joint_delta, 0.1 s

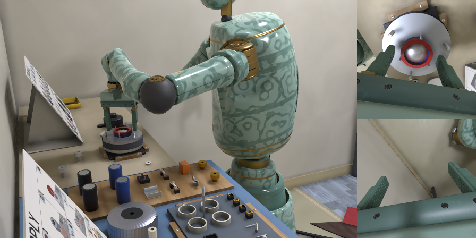R joints 57 22 123 126 83 131 -22, 34 -523 752, -2 -1 -100, 0 100 -1, 110. L joints 92 46 -77 114 127 -121 10, 470 198 904, 0 0 -100, 99 -14 0, 76. Torso joints 237. Base. Camera 267 1376 1328, 1 -95 -32, -100 0 -3

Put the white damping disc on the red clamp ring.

R500499499499501499503500 L539463494469541479498500 B500500500
